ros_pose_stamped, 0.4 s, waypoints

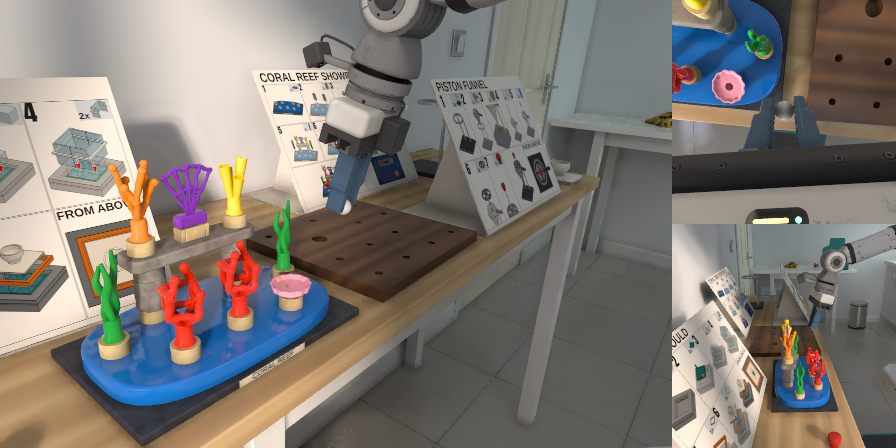R 511 55 993, 27 4 -96, 18 -98 1, 19. Base. Camera 164 491 1161, 60 -73 -34, -77 -64 4
pose: {position: {x: 0.5106, y: 0.0554, z: 0.9927}, orientation: {x: -0.987, y: -0.091, z: -0.136, w: 0.008}}
gripper: {position: 0.0188}
base: {forward: 0.0000, left: 0.0000, turn_left: 0.000}

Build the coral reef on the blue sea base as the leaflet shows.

pose: {position: {x: 0.5172, y: 0.1352, z: 0.9548}, orientation: {x: -0.987, y: -0.086, z: -0.134, w: 0.013}}
gripper: {position: 0.0149}
base: {forward: -0.0001, left: 0.0000, turn_left: 0.000}
